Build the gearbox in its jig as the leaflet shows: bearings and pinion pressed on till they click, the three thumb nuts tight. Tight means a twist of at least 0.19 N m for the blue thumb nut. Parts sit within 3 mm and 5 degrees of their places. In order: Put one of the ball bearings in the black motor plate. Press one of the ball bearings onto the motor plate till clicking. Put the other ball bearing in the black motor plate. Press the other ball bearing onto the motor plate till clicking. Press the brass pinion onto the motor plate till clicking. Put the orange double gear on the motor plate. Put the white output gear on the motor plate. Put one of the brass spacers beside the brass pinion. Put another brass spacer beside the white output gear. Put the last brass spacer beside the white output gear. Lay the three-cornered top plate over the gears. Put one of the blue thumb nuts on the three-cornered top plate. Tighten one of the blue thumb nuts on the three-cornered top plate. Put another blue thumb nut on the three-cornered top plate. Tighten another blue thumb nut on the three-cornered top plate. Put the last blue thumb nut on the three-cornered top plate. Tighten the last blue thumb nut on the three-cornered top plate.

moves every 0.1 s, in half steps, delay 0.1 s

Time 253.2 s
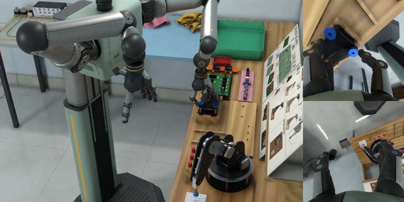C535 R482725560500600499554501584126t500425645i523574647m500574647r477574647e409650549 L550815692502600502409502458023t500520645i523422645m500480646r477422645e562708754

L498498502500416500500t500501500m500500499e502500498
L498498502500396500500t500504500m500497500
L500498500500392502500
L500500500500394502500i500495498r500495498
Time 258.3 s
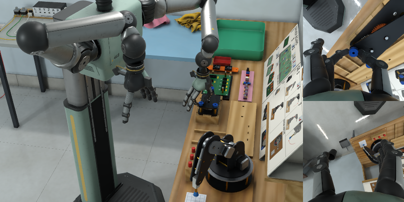C535 R482725560500600499554501584126t500425645i523574647m500574647r477574647e409651549 L550816692497600499598503521020t500520644i523422645m500483646r477420644e560712758

L500498500500606498500e507496487
L498498500500606498500
L498498500500606498500
L498498500500608498500e509490487
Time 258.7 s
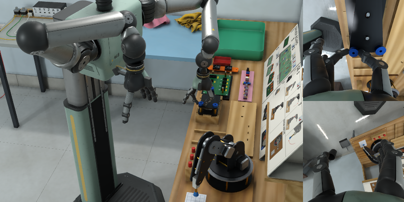C535 R482725560500600499554501584126t500425645i523574647m500574647r477574647e409650549 L550816692498600502582503443019t500520644i523422645m500483646r477422645e561712756

L498498498498608498500
L498498498498608498500
L498498500500608498500
L498498500500606498500e505492489
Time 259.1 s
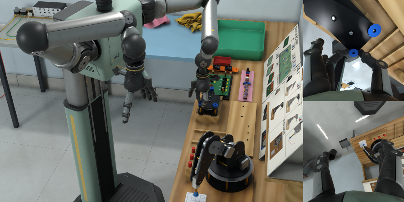C535 R482725560500600499554501584126t500425645i523574647m500574647r477574647e409651549 L550816692499600502524502403019t500520644i523422645m500483646r477422645e562710755

L498498498500606498500
L498498498498606498500
L498498500498606500500
L498498500498608498500
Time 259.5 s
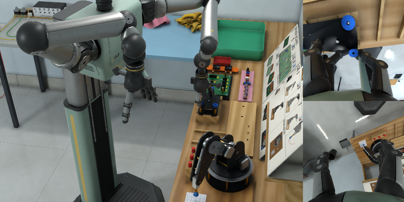C535 R482725560500600499554501584126t500425645i523574647m500574647r477574647e409650549 L550816692501600502447503416019t500520644i523422645m500483646r477422645e562709754

L498498500500600498500e502494498
L498498500500562500500
L498498500500522500500
hold
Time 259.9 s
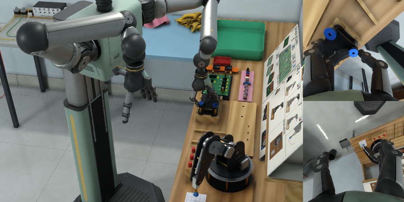C535 R482725560500600499554501584126t500425645i523574647m500574647r477574647e409651549 L550816692502600501409502459019t500520644i523422645m500483646r477422645e562708754

hold
L498498500500496500500t500492498m500512496
Lt500501500m500501500
Lm500499500
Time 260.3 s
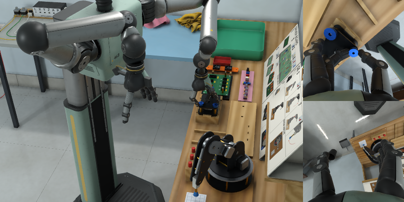C535 R482725560500600499554501584126t500425645i523574647m500574647r477574647e409651549 L550816692502600501409503458020t500520644i523422645m500482646r477422645e562709754

L498498500500494500500
L498498500500454500500t500501500m500500499
L498500500500408502500m500500499e502504498
L498500502500388502500t500504500m500497500
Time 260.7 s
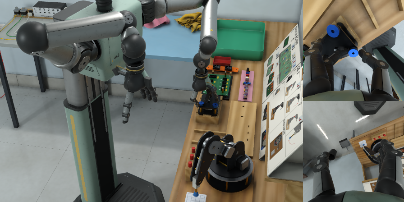C535 R482725560500600499554501584126t500425645i523574647m500574647r477574647e409651549 L550816692502600502422503437024t500522645i523422645m500480646r477422645e562709754

L498498502500384502500t500503500m500497500
L498498502500382500500t500502500i500498499r500498499e500502500
L498498500500382500500t500501500i500487493m500498500r500488494
L498498500500384502500t500501500i500482489m500498500r500483491
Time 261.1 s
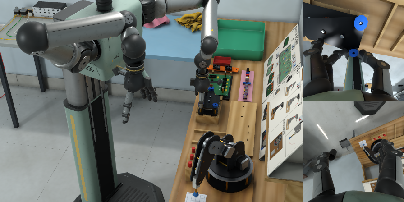C535 R482725560500600499554501584126t500425645i523574647m500574647r477574647e409651549 L550816692500600502500502400030t500524645i523421645m500477646r477421644e562710754

L498500502500384502500i500482488r500484490
L500500502502382502500t500501500i500488491r500488491e498504504
L500498500502384502500t500501500i500492494r500492493
L498498500500384502500i500495496r500491492e496500504
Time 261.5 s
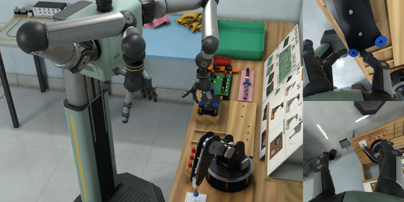C535 R482725560500600499554501584126t500425645i523574647m500574647r477574647e409651549 L550816692498600502578503437032t500525645i523402633m500476646r477405636e561711756

L498498502500384500500
L498498502500384500500r500493494
L498498500500384502500i500498498r500496496
L498500500500384502500e497504506
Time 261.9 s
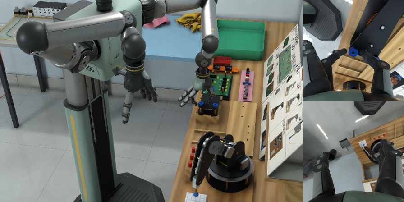C535 R482725560500600499554501584126t500425645i523574647m500574647r477574647e409651549 L550816692498600499595502530033t500526645i523400631m500476646r477398630e560712759

L498498502500382502500r500499499
L498498502500384502500
L498500500500384502500e498504500
L498498500500384502500
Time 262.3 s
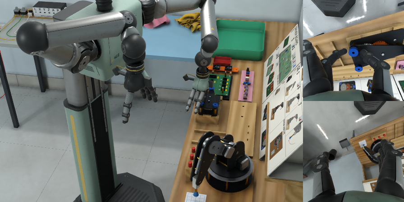C535 R482725560500600499554501584126t500425645i523574647m500574647r477574647e409651549 L550816692499600498546503589033t500526645i523399631m500476646r477397629e559713760

L498498500500384502500
L496500500502384502500e504504498
L498498500500392502500
L498498500500432500500
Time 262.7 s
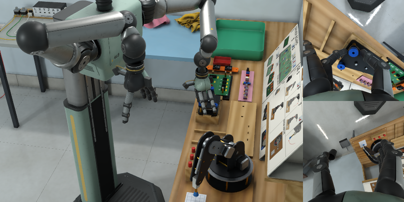C535 R482725560500600499554501584126t500425645i523574647m500574647r477574647e409650549 L550816692501600498452502588033t500526645i523399631m500476646r477397629e558714760

L498498500500476500500
L498500500500496500500
hold
hold
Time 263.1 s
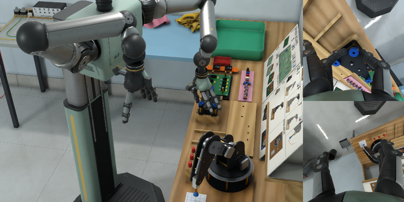C535 R482725560500600499554501584126t500425645i523574647m500574647r477574647e409650549 L550816692501600498443503582033t500526645i523399631m500476646r477397629e558714760

hold
L498496500t500497500i500498498m500503500
Lt500494500m500506500
Lt500496500m500509500
L498498502t500496500m500504500
Lt500501500m500501500
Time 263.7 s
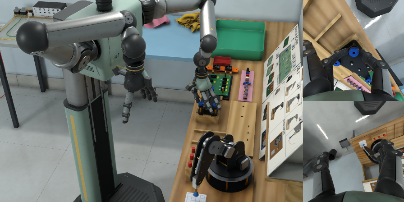C535 R482725560500600499554501584126t500425645i523574647m500574647r477574647e409650549 L550815692501600498443503582025t500522645i523400631m500480646r477397629e559714760

L498498502500508500500t500494498i500498498m500508497r500502502
L498500502500550500500t500489496i500501501m500517493r500505505
L498500500500594498500t500484494i500505504m500524490r500506505e504492498
L498498500500612498500i500507505r500507505
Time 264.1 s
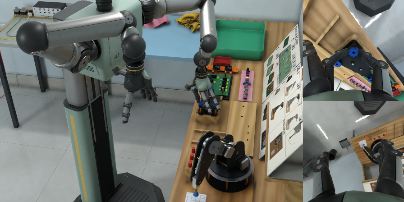C535 R482725560500600499554501584126t500425645i523574647m500574647r477574647e409650549 L550815692501600498457502590021t500521644i523401632m500482646r477399630e558714760

L498498500500616498500t500486495i500507505r500506505
L498498502500616498500i500507505r500507505
L500498502498616498500i500507504r500507504e502494496
L500498500498618498500i500507504r500507504
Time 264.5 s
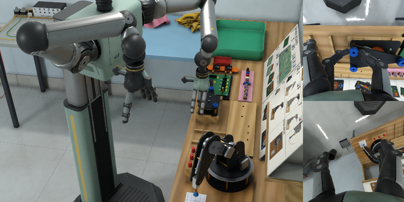C535 R482725560500600499554501584126t500425645i523574647m500574647r477574647e409651549 L550816692499600498541502591019t500520644i523408638m500483646r477406636e559713760

L500498500500616498500i500505503r500507504
L498498500500616498500i500506503r500507504e509492485
L498498500500616498500
L500498500500616498500r500506503
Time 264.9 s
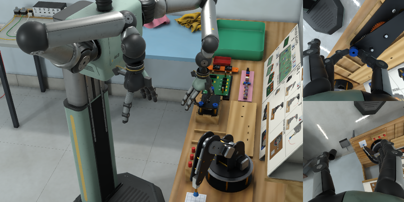C535 R482725560500600499554501584126t500425645i523574647m500574647r477574647e409650549 L550816692497600500599503514019t500519644i523417643m500483646r477416642e560711758

L500498500500616498500i500504502r500505502
L498498500498616498500e505496487
L498498500498618498500
L498498500500618498500
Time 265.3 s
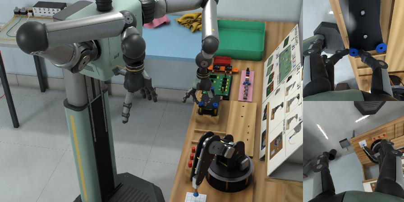C535 R482725560500600499554501584126t500425645i523574647m500574647r477574647e409650549 L550816692498600502580503441019t500519644i523421645m500483646r477422645e561711756

L498498500500618498500e507494487
L498498498498616498500
L498498498498616498500
L498498500498616498500e502492496
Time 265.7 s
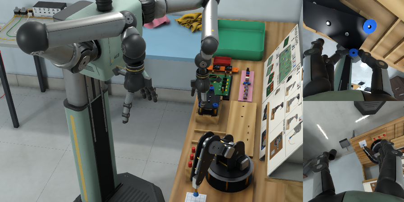C535 R482725560500600499554501584126t500425645i523574647m500574647r477574647e409651549 L550816692500600503504503400019t500519644i523422645m500483646r477422645e562710754

L498498500498618498500
L498500498500618498500
L498498498500608498500
L498498500498566500500e498496500
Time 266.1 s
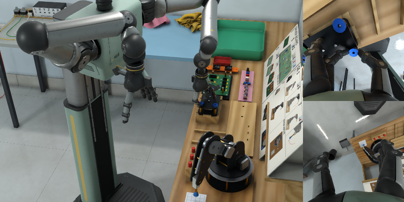C535 R482725560500600499554501584126t500425645i523574647m500574647r477574647e409650549 L550816692502600502425503434019t500519644i523422645m500483646r477422645e562709754

L498498500498522500500
hold
hold
L498498498500498500500t500490496m500517493
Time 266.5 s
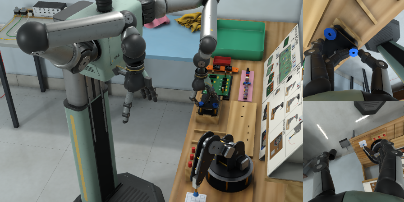C535 R482725560500600499554501584126t500425645i523574647m500574647r477574647e409651549 L550816692502600501409502459019t500519644i523422645m500483646r477422645e562708755

L498498498500496500500t500496499m500506498
L498498500500498500500t500501500m500500501
L498498500500494500500m500499500
L498500500500454500500t500501500
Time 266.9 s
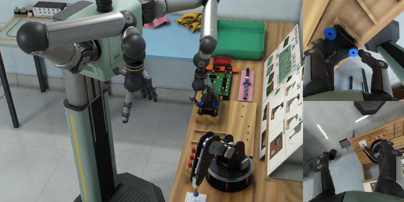C535 R482725560500600499554501584126t500425645i523574647m500574647r477574647e409651549 L550816692502600501409502458021t500520644i523422645m500481646r477422645e562708754

L498500500500412502500t500501500m500500499
L498500502500392502500t500503500m500498500e501500494
L498498502500386502500t500504500m500498500
L500498500500386502500t500503500i500498499m500497500r500498499
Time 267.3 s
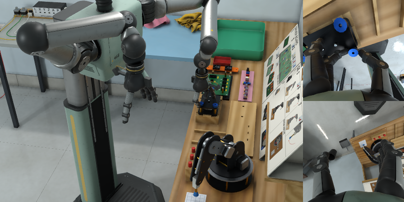C535 R482725560500600499554501584126t500425645i523574647m500574647r477574647e409651549 L550816692501600502445502417025t500522644i523422645m500480646r477422645e562709754

L498500500502388502500t500502500i500487493m500497500r500488494
L498498502502390500500i500486492r500483491
L500498502500388500500t500501500i500486492r500486492e496504502
L498500500500386502500t500501500i500488491m500499500r500487491
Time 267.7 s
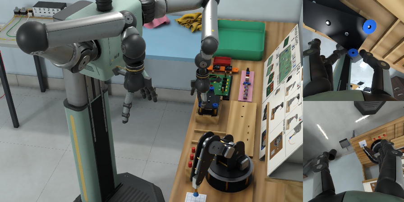C535 R482725560500600499554501584126t500425645i523574647m500574647r477574647e409650549 L550816692499600502527503404031t500525645i523413640m500477646r477412640e562711755

L498498500500388502500i500490492r500491493
L498498502500388502500i500492494r500493494e496500504
L498498502500388502500
L500498502502388502500r500498498
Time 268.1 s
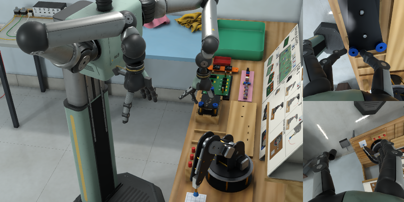C535 R482725560500600499554501584126t500425645i523574647m500574647r477574647e409651549 L550816692498600501591503458032t500525645i523400631m500476646r477399631e561711757

L498498502502388502500r500497497
L498500500500386500500i500498498
L498500500500386500500i500498498e497502506
L498498502500388502500r500496496
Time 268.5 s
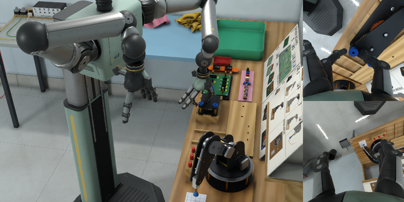C535 R482725560500600499554501584126t500425645i523574647m500574647r477574647e409651549 L550816692498600499591502541032t500526645i523399631m500476646r477400632e559713759

L498498500500396502500r500497497
L498500500500434502500
L498498500i500497497
Lr500497498
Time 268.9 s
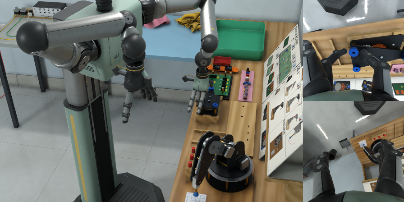C535 R482725560500600499554501584126t500425645i523574647m500574647r477574647e409651549 L550816692499600498541503591032t500526645i523399631m500476646r477400632e559713760

hold
Lt500499500i500498498m500501500
Lt500496500m500505500
Lt500492500m500508500r500499499
